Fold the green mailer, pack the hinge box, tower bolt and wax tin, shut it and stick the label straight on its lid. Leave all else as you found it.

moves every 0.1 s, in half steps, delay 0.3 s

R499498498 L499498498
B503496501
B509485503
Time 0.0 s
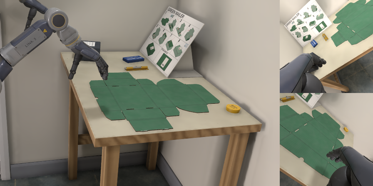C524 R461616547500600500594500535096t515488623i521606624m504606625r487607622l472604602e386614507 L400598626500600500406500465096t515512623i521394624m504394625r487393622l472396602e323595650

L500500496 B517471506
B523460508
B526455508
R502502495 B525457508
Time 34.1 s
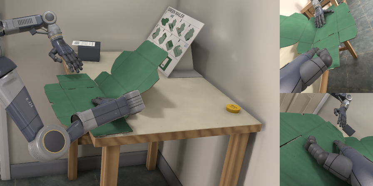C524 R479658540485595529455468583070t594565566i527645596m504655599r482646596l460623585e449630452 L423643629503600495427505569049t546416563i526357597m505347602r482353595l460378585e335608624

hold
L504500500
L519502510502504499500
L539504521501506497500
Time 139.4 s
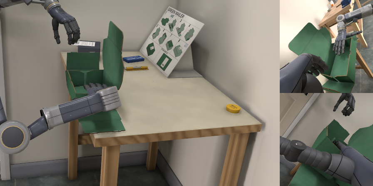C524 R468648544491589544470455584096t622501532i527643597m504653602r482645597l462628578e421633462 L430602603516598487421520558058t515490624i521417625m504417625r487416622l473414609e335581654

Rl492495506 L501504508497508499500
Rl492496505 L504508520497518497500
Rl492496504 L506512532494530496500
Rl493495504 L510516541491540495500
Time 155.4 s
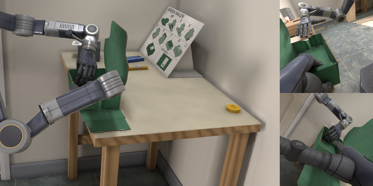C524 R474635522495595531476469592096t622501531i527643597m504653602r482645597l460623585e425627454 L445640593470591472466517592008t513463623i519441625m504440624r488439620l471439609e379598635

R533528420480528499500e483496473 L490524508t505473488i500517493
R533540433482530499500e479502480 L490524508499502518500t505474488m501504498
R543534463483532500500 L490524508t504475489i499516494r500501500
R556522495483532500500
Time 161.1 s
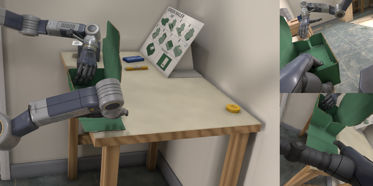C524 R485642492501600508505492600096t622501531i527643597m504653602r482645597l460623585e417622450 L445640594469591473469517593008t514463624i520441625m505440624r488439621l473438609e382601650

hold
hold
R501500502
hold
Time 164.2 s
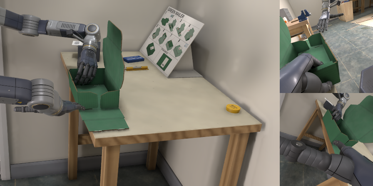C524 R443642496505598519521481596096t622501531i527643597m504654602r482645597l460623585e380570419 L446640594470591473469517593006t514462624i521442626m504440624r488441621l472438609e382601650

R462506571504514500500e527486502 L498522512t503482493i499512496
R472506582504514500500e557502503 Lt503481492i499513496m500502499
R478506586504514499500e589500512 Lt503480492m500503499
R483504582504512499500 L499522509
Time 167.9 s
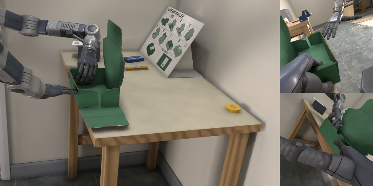C524 R433644529511597524540474588096t622501531i527643597m504653602r480649592l460624584e415554432 L446640595471592472468518593006t514462624i520441626m504440624r488440622l473438609e382602650

Rr501504494 Lt500499500m500501500r500501500
Rr502504494 L496534506
R503500503
Rr500501498 Lt500498499i500502499m500501499r500501499
Rr498499501 Li500503499
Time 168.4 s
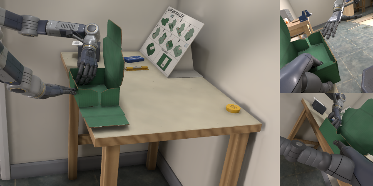C524 R433644528511597524540474588096t622501531i527643597m504653602r483651589l460623585e415554432 L446641595472592473468518593008t515463624i521440626m504439625r488440622l472438609e381602650

Rr496496505
Rr495491511 Lt500497499i499503499
Rr495490512 L497532508i499503499
Rr496489511 Li499504499r500501500l501500500
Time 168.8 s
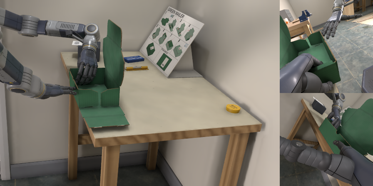C524 R433643528511596524540474588096t622501531i527643597m504653602r483650591l460623585e415554432 L446641595472592473468518593008t515463624i521440626m504440624r488440621l472438609e381602650

Rr500491508 Lt499496499
Rr503499502 Li500504499m500501500
Rr504506495l501500501
Rr503507493 L497532510t499496499l501500500
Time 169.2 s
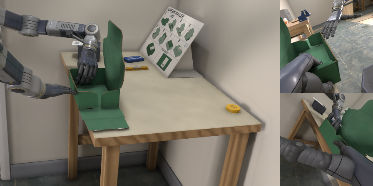C524 R433643528511596524540474588096t622501531i527643597m504653602r478639603l460623585e415554432 L446641595472592474469517593008t515463624i520440626m504440624r488440621l472438609e382602650

R504500505r501505494l501499501 L498532512t499495499 B498500500
Rl500500499 L500532511i500505499m500502499
R504502505 L497532510l501500500
Rl499501499 Lt499495498r501502500
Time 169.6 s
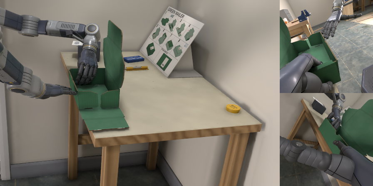C524 R433643528511597524540474588096t622501531i527643597m504653602r482643600l461623585e415554432 L446641595472592474469517594008t515463624i520440626m504440625r488440622l472438609e382602650

hold
Li500505498
Rl500499501 Lr500501499
Rl499500500 Lt499494498i500506498
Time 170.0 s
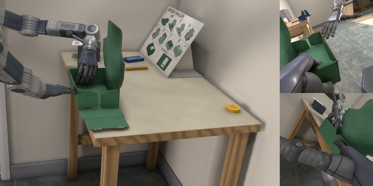C524 R433644529511597524540474588096t622501531i527643597m504653602r482645598l460623585e415554432 L446641595472592473469517593007t515462624i520440626m504440624r488441622l473438609e382602650

Rl499500500
Ll501501500
Rl500501498
Rl500503496
R503500501500498500500 L501508504500500504500l501500500
R506500498500492500500l499502497 L499522507499498513500t499493498r499502499
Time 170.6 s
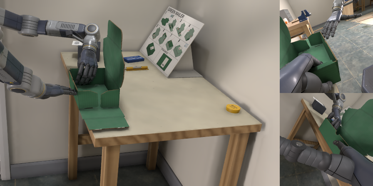C524 R433644529511597524540474588096t622501531i527643597m504653602r482645598l460623585e415554432 L446641595472592473469517593007t515462624i521441626m504440624r488440621l473439609e382602650

R507500491500484500500 L497532508494498524500i500507498
R507500480500476500500l500498502 L494532507497498520500r499501500
R513502473498470501500l501498503e450540466
R516500474494468502500l501498503 L495534509497498520500
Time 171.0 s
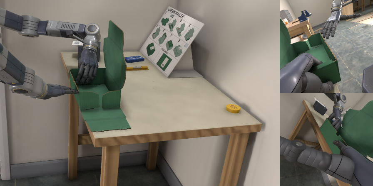C524 R434643528510596524534474590096t622501531i527643597m504653602r482645598l460625582e412555430 L447641595472592473469518593007t514462624i521441626m504440624r487441621l473439609e382602650

R514498475492468501500 L494534507r501500500l500499500
R512494476488470503500l500499501 Lt499492498
R513492478486472501500 Lt499492497
R513492480483472500500 Li499507498
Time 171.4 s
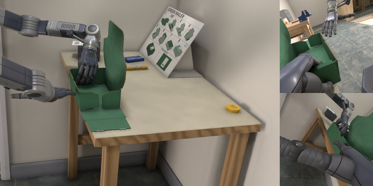C524 R436643520503597522509478597096t622501531i527643597m504653602r482645598l460623585e404562425 L447641595472592473469518593007t514463624i521441626m504440624r487441621l473439609e382602650

R513492484486474501500e526472517 Lt500491497m500501500
R509492490487480501500e521478515 Li499507497
R507496495492488501500e515488511
R504500499 Ll501500500
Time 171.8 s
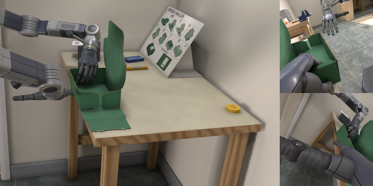C524 R438641515499599513491487599096t622501531i527643597m504653602r482645598l460623585e408558427 L447641595472592473469518593007t514462624i520441626m504440624r488441621l472438609e382602650

hold
R501500504500500500500 Lt500491497
hold
R501502504e499510498 Lt500490497l502500500
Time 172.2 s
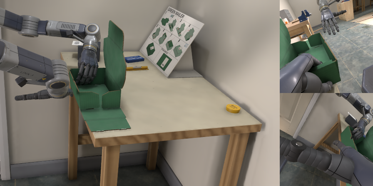C524 R439640514499600509486491599096t622501531i527643597m504653602r482645598l460623585e410556428 L447641595472592473469518593007t514462624i520441625m504440624r488441621l472438609e382602650

Re491536488 Li500508498
Re480560478
Re479572480 Lr500500501
Re478574483
Re480576488 Le512508487
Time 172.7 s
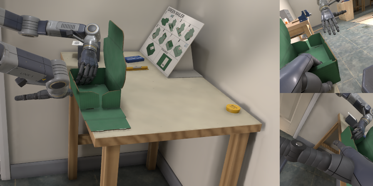C524 R439641514499600509485491598096t622501531i527643597m504653602r482645598l460623585e407563426 L447641595472592473469518593006t514462624i520441626m504440624r488441621l473438609e382602650

Re481578495 Lt500490496r500500499
Re481584501 Lt500489496r500500499l501500499
Re481586507 Li500508497
Re482588514
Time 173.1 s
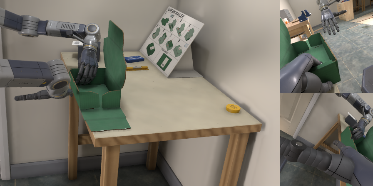C524 R439641514499600509485491598096t622501531i527643597m504653602r482645598l460623585e403580423 L447641595472592473469518593006t514462624i520441626m504440625r488441622l473438609e382602650

Re483590522 Ll501500500
Re484588530
Re486582536 Li500509497
Re491556527 Lt500488496l501500501
